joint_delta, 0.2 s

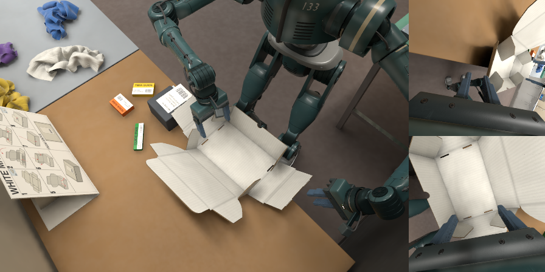R joints 82 23 -83 93 85 -81 -9, 474 -10 118, 5 23 -97, 98 -19 1, 91. L joints 44 67 -40 82 110 -83 3, 475 366 103, 11 -61 -78, -7 -79 61, 26. Torso joints 362. Base. Camera 856 346 1001, -33 -35 -88, -65 76 -7

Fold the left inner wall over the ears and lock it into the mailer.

R503538502525512482458516 L511447500408520473455500 B500500500
